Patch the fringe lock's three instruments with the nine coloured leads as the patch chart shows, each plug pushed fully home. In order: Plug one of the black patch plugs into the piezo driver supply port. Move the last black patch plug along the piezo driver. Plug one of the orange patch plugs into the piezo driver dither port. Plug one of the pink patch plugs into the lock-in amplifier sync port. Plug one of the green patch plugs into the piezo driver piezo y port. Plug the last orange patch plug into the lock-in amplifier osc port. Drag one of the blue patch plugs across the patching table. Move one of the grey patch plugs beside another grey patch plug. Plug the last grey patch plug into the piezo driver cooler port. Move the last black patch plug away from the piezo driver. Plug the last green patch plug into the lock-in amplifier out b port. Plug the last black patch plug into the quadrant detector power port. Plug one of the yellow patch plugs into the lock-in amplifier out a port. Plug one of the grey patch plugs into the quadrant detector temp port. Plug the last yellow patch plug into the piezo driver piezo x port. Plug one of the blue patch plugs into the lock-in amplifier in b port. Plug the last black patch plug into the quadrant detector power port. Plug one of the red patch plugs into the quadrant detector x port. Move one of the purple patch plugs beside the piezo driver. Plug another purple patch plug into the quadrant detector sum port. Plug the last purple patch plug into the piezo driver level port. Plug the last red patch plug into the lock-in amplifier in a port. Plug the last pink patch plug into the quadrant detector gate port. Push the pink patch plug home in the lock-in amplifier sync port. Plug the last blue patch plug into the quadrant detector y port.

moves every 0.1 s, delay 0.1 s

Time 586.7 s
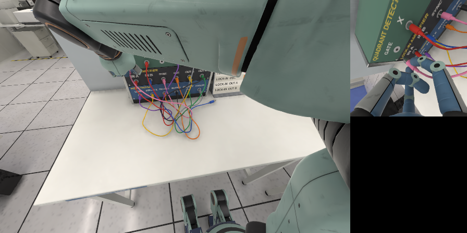C549 R457552350490570571510572431021t500528602i511506645m489509646e537512259 E491549

hold
hold
hold
hold
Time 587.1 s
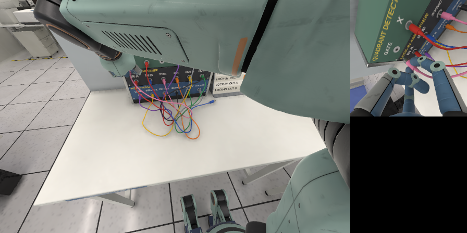C549 R458552350490570571510572431021t500528602i511506645m489509646e537512259 E491549

hold
hold
hold
hold
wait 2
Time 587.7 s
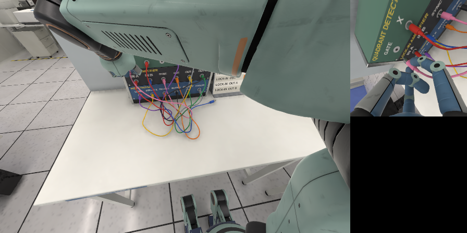C549 R458552350490570571510572431021t500528602i511506645m489509646e537512259 E491549

hold
hold
hold
hold
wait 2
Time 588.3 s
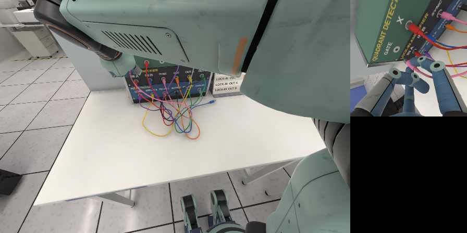C549 R458552350490570571510572431021t500528602i511506645m489509646e537512259 E491549

hold
hold
hold
hold
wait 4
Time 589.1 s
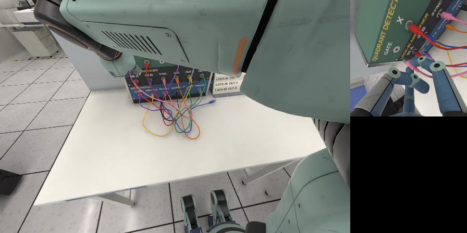C549 R458552350490570571510572431021t500528602i511506645m489509646e537512259 E491549

hold
hold
hold
hold
hold
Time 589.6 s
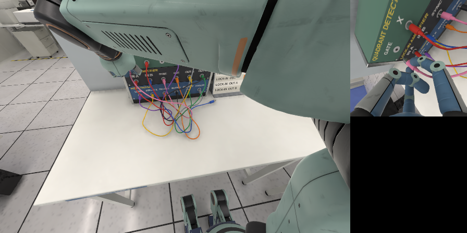C549 R458552350490570571510572431021t500528602i511506645m489509646e537512259 E491549

hold
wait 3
R500498504500505500500
R500496509499510500500
R498496511499510500500
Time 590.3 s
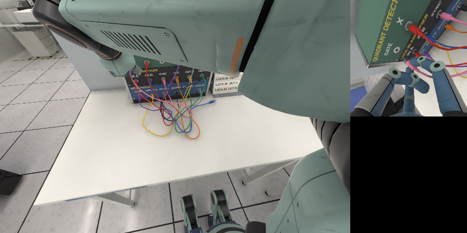C549 R458551352493570571507572431021t500528602i511506645m489509646e534514260 E491549

R499497511500507500500
R499498508
R500499505
R499500504
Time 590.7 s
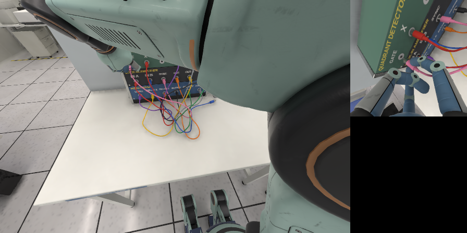C549 R457550356499570571501571430021t500528602i511506645m489510646e530515263 E491549

R499500504
R499500505
R500500505
hold
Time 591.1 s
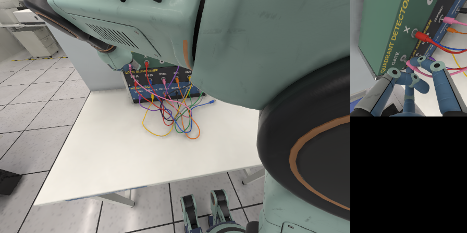C549 R457550357499570571501571430021t500528602i511506645m489510646e529516264 E491549

hold
R499501502
hold
hold
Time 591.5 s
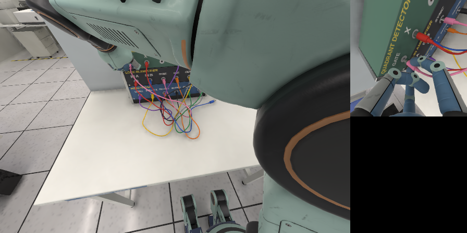C549 R457550358499570571501571430021t500528602i511506645m489511646e529516264 E491549

hold
R500500502500496500500
R500500503500492500500
R500500503501490500500
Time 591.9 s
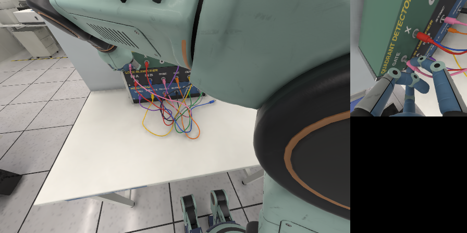C549 R457550358497570571504571430022t500528602i511506645m489511646e531515263 E491549

R499501503501491500500
R499501503500494500500
hold
hold
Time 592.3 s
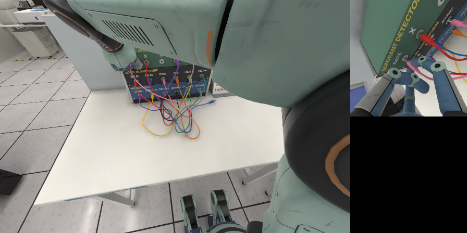C549 R457550358489570571511571431022t500528602i511507645m489511646e533514262 E491549

hold
R499500503500498500500
R499500504500496500500
R499501505500496501500
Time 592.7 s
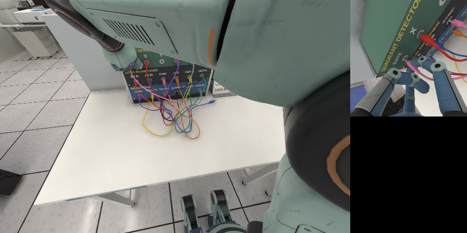C549 R457550358488570570513571431022t500528602i511508645m488511646e534514262 E491549

R498501505500496501500
hold
R499501504501499500500
hold
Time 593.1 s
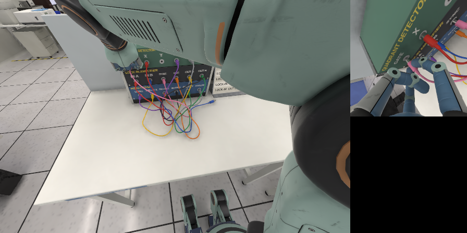C549 R457550359485570570515571431023t500528602i510509644m488512646e535514262 E491549

hold
Rt500500501i491491497m507491499
Rt500501500i486488490m514487491
Rt500500499
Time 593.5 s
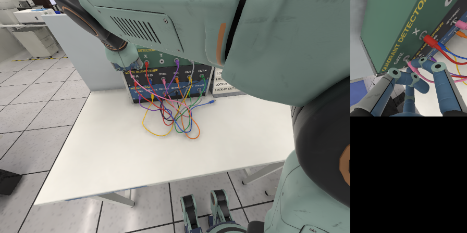C549 R457550359485570570515572432022t500528602i509507645m486510648e535514262 E491549

Ri487493491m515493491
Rt500499500i488494492m513498494
Ri488493492m511500496
Rm510499496
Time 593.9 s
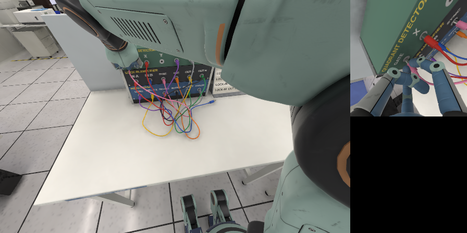C549 R457550359485570570515571432017t500528602i509505643m489502645e535514262 E491549

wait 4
R500500503
hold
R500500504
hold
R499500504
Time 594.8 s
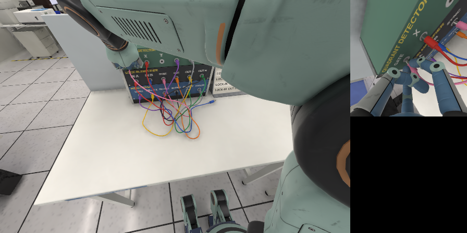C549 R457550360485570570515571432017t500528602i508506643m488502645e535514262 E491549

hold
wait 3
Rt500500498i508504499m492504499
hold
Rt500500499i508504499m492504499
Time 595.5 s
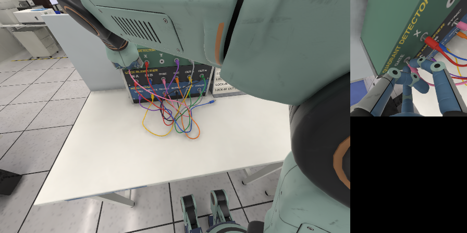C549 R457550360485570570515572432022t500528600i512507642m485504644e534514262 E491549

Ri508505500m494504500
Rt500500502i503501503m500503502
R500500500t500501502i499499503m503502502
Ri496497502m504501502
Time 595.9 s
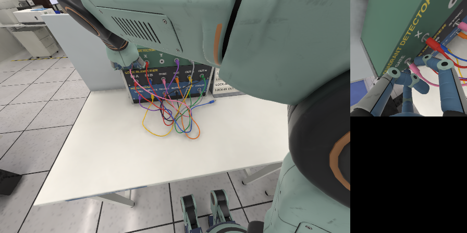C549 R457550360485570570515572432030t500528602i518510644m481508645e534514262 E491549

Ri497498502m504500501
hold
hold
hold
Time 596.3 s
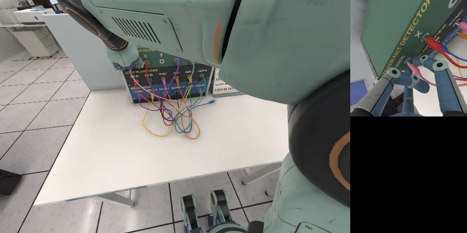C549 R457550360485570570515572432027t500529602i515509646m485508646e534514262 E491549

R501500494494502499500
R502500488489504498500
R502500485487504498500
R502500486487504498500
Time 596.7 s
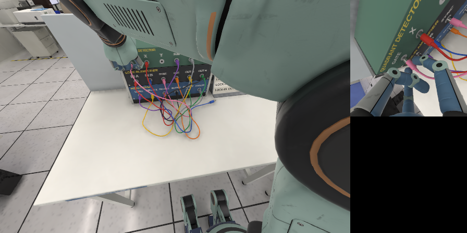C549 R458550356489578561513562423026t500529602i515509646m485508646e532515264 E491549

R501500492492503498500
hold
hold
hold
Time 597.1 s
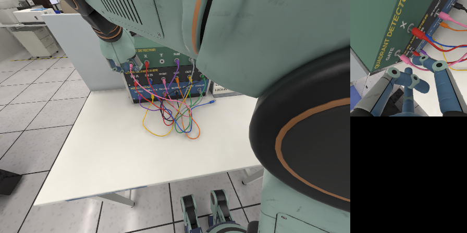C549 R458550353492583556512556418026t500529602i515509646m485508646e529516265 E491549

R500500500i491495499m509495499
Ri488493496m512493496
Ri488493496m512493496
Ri491495496m509495496
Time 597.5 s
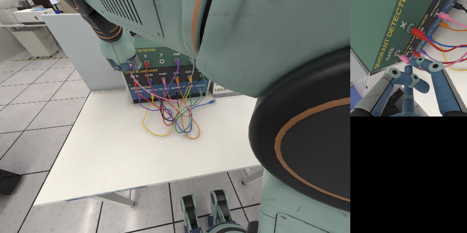C549 R458550353492583556512556418014t500529602i507504645m493504645e529516265 E491549

R500500500i490495494m509496495
Ri485493491m514494491
Rt500499499i484493489m516494489
Rt500499498i483494489m517494489
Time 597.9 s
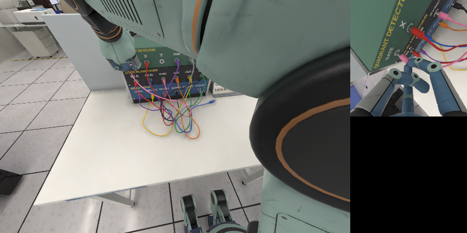C549 R458550353492583556512556418013t500529602i507502645m493502644e529516265 E491549

Ri482496488m518496488
Ri481497488m519497488
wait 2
Rt500500501i508504499m492504499
Rt500501502
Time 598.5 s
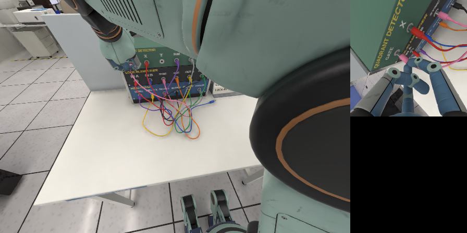C549 R458550353492583556512556418014t500528601i508503643m492503643e529516265 E491549

hold
Ri509505501m489506502
Rt500500499i503503502m496504503
Rt500499498i501502503m499502503
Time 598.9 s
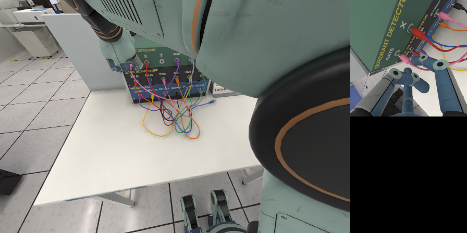C549 R458550353492583556512556418028t500529602i517507644m482508644e529516265 E491549

hold
Ri498500501m503500501
hold
Rt500500501i499500500m501500500
hold
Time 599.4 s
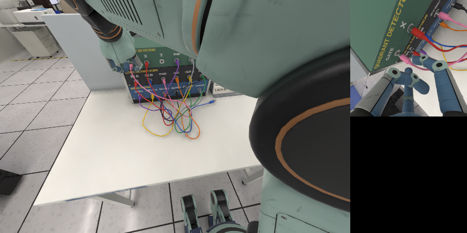C549 R458550353492583556512556418026t500528602i515508646m485509646e529516265 E491549

Rt500501502
hold
R500501500
R500503500
R501503500
R501502500500500501500
R500501500
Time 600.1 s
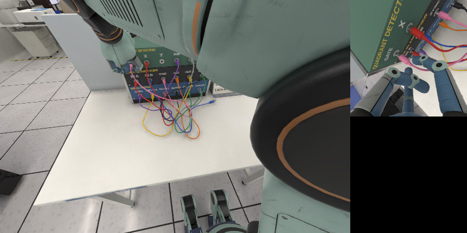C549 R458551353492583556512556418026t500529602i515508646m485509646e530516265 E491549

hold
hold
hold
Ri491495499m508495500
Ri488493496m512493496
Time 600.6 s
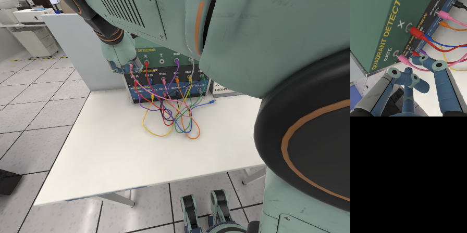C549 R458552353491583556512556418025t500529602i514508646m486508647e530516265 E491549

Ri487493495m513493495
Ri488493494m511494494
R500500501i485493491m516492490
Rm516493490
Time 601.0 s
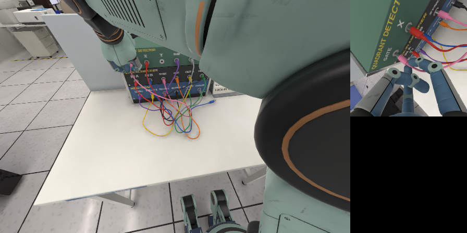C549 R458552353491583556512556418015t500529602i508502645m491503645e530516265 E491549

Ri486495492
Ri486497492m516495491
Rt500499498
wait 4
R499500503
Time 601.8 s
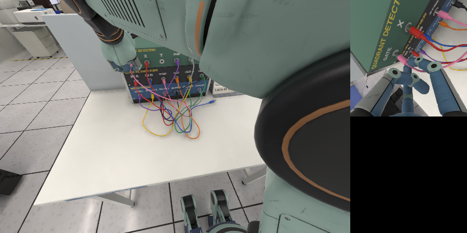C549 R458552353491583556512556418014t500528600i508502644m491502645e530516265 E491549

R498500506
R498500509
R499501511
R499501512
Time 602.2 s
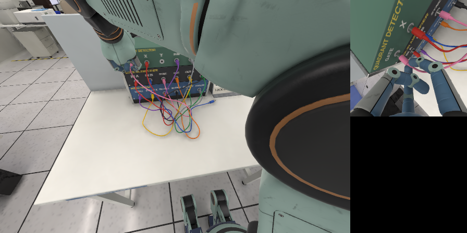C549 R457551355491583555512556418016t500528601i509505645m492505645e529517266 E491549

R498501512
R498502510
Rt500500499
R500502507
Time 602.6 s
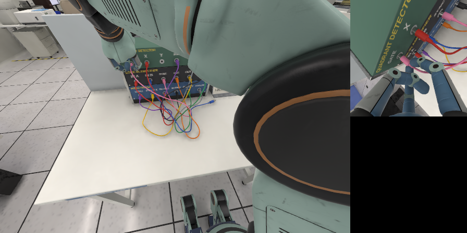C549 R457551357491583555512556418017t500528600i509506645m492507645e527518268 E491549

R500502503t500500501
R501502499
R501501499
Rt500501501i486495492m515494491
hold
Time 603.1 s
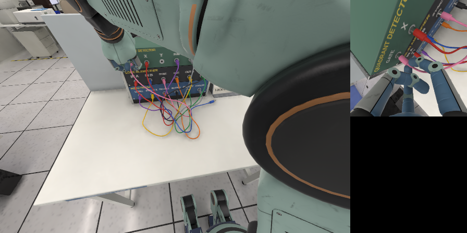C549 R457552355491583556512556418015t500528601i509503645m492503645e529517266 E491549

hold
Rt500500499i503503499m498502499
Rt500499498i508504499m492504499
Ri508505499
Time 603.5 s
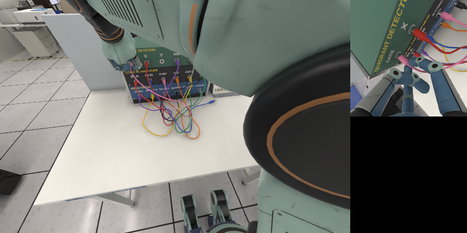C549 R457551355491583556512556418017t500529601i510504644m491504645e529517266 E491549

Ri508504499m492504499
Ri504503501m495504501
Rt500500501i500501502m499502502
Rt500500502i498500503m501501503
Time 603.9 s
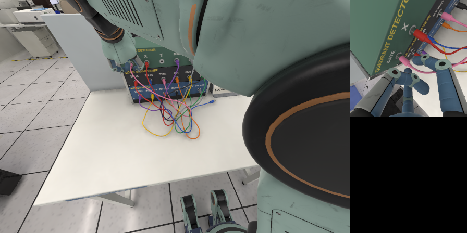C549 R457552355491583556512556418028t500528600i518509644m483509644e529517266 E491549

hold
Ri498500501m502499501
hold
hold
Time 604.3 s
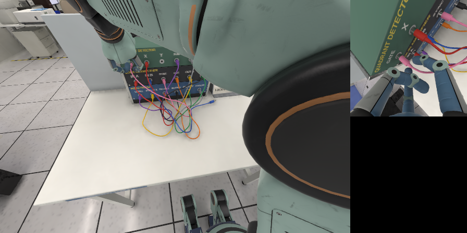C549 R457552355491583556512556418026t500528602i516509646m484509647e529517266 E491549

R501490492
R503479483
R509475470501500500500
R517478462503501500500
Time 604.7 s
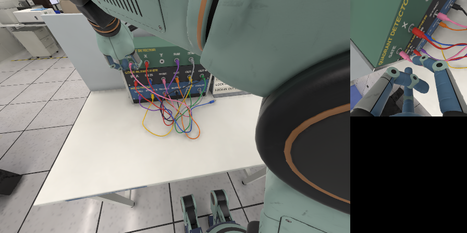C549 R459544348491582556512557419026t500528602i515509646m485508647e533514262 E491549

R532489462506501500500
R543502469508501501500
R549515482509501501500
R546523496508500501500t500501501
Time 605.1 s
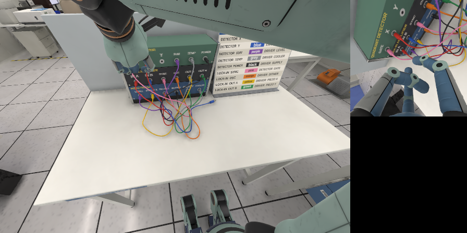C549 R476544336491574566510567426026t500528602i515509646m485508647e555508249 E491549

R536524504506499500500
R526519506504499500500
R514510504
R504503501
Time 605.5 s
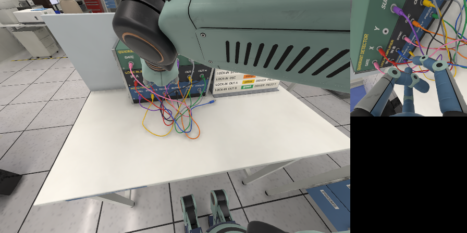C549 R488552337489570571510572431026t500529603i515509646m485508647e564508241 E491549

hold
hold
hold
hold
R498502512496500499500
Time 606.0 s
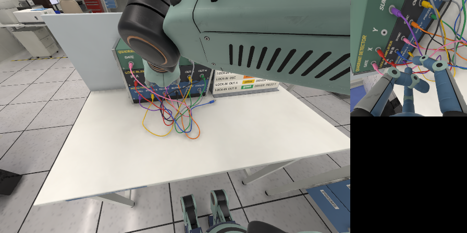C549 R488552337490570571510572431027t500529603i515509646m485508647e564508241 E491549

R497505524493500498500
R496509530492500498500
R496511529492500499500
R497516525494499500500
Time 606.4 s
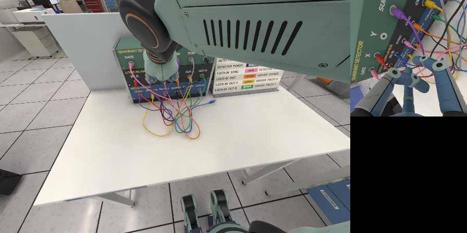C549 R487556349491578562512563423027t500529603i515509646m485508647e553508248 E491549

R498522521
R500524515499500500500
R500522510
R500514506
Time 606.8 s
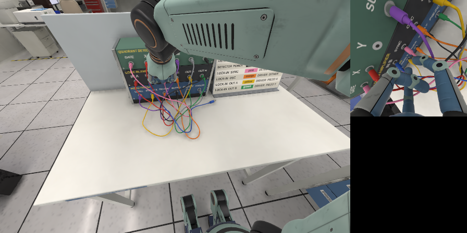C549 R486564355491580559512560421026t500529603i515509646m485508647e549509252 E491549

hold
hold
hold
R501504503
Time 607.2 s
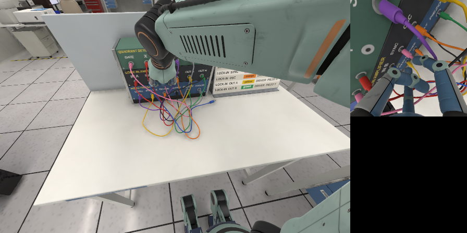C549 R486567356491580560512560421027t500529603i515509646m485508647e548509253 E491549

R503508506
R503509507
R503508506501500501500
R502505504
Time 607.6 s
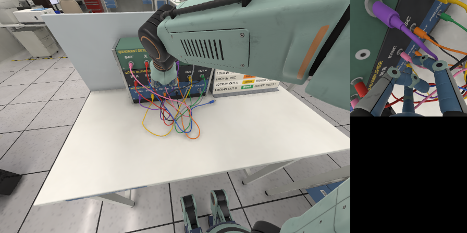C549 R487570359491580560512561421026t500529603i515509646m485508647e548510254 E491549

hold
hold
hold
Ri491495500m510495499
Ri488493497m513493496
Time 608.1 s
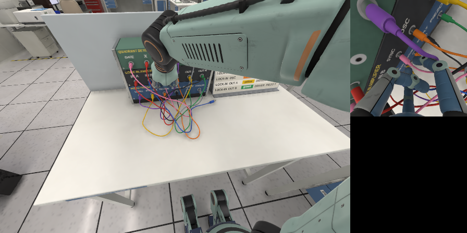C549 R488570359490579560512561422025t500529603i514508646m486508647e548510254 E491549

Ri488493496m513493495
Ri489494494m511494494
Ri484492489m516492489
Ri484493490
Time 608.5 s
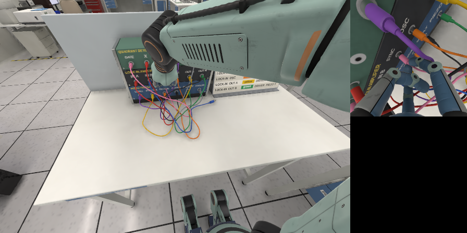C549 R488570359490579560512561422015t500529603i509503645m492503645e548510254 E491549

Rt500499498i485494491m515494490
Ri486496492m514496492
Rt500499498
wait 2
R499500502
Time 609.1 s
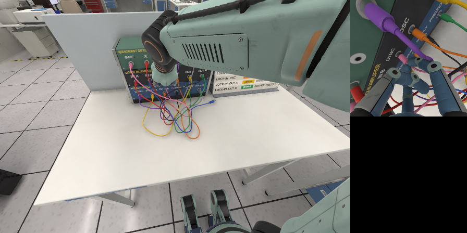C549 R488570359490579560512561422013t500528600i508501645m492501644e548510254 E491549

R499500503
R499500505
R499501507
R498501508
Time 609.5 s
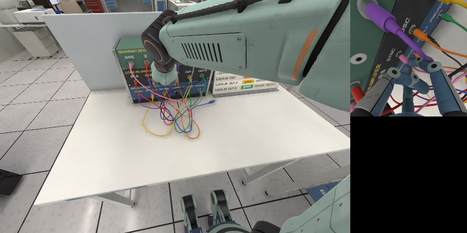C549 R487570360490580560512561421014t500528600i508503645m493503644e547510255 E491549

R498500509
R499500510
R499501509
hold
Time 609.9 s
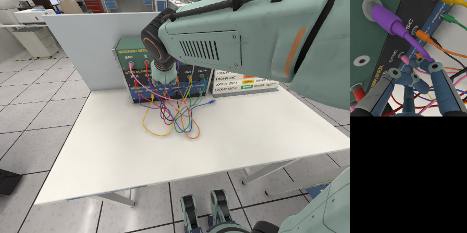C549 R487570361490580560512561421015t500528600i508506645m493506645e546510256 E491549

hold
R500503503t500500501
R501503499
R501502499t500501502
Ri487496493m513496493
